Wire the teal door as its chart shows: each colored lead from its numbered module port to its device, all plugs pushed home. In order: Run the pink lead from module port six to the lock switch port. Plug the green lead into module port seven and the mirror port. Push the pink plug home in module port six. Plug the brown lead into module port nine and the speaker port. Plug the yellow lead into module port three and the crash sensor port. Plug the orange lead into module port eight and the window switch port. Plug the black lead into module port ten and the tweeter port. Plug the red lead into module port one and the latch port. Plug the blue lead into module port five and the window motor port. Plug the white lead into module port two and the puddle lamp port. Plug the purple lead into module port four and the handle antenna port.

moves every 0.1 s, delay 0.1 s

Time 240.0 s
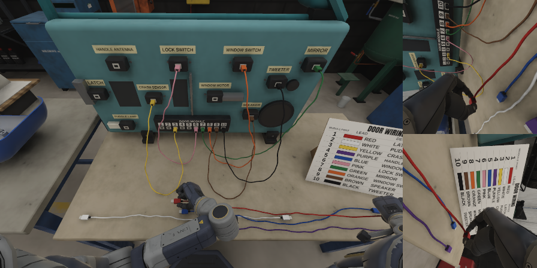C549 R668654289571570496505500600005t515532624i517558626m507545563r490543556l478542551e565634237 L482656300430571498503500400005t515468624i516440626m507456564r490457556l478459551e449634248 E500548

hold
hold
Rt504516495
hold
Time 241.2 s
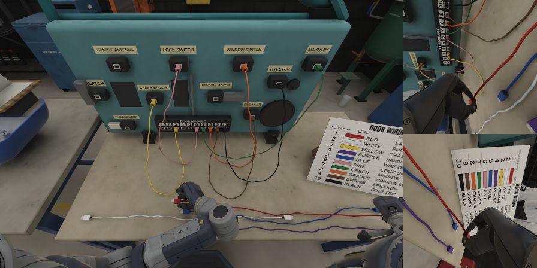C549 R667655289570571496505500600005t517532624i517558626m507545563r490543556l478542551e564634237 L481656301429571498503500400005t515468624i516440626m507456564r490457556l478459551e447634248 E500548

Re497500511
hold
Re497500508
Re497500511
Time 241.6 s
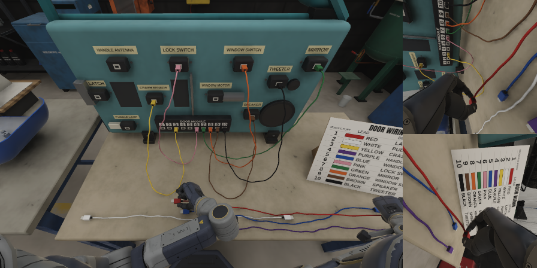C549 R667655289570571496505500600005t517532624i517558626m507545563r490543556l478542551e562634240 L481656300429571498503500400005t515468624i516440626m507456564r490457556l478459551e447634248 E500548

hold
Re498500509
Re497499512
Re497499511
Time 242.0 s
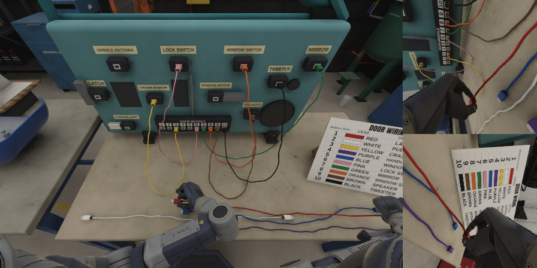C549 R667655289570571496505500600005t517532624i517558626m507545563r490543556l478542551e561634245 L481656300429571498503500400005t515468624i516440626m507456564r490457556l478459551e447634248 E500548

Re498499510
Re498499511
Re498499512
Re498498513
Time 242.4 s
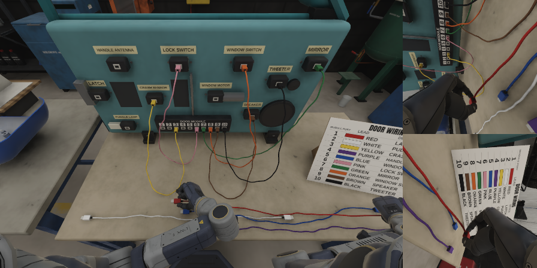C549 R667655289570571497505500600005t517532624i517558626m507545563r490543556l478542551e560634249 L481656300429571498503500400005t515468624i516440626m507456564r490457556l478459551e447634248 E500548

Re498498514
R498498500e497497514
R490497500e492500502 L497497500
R480495502 L494493501
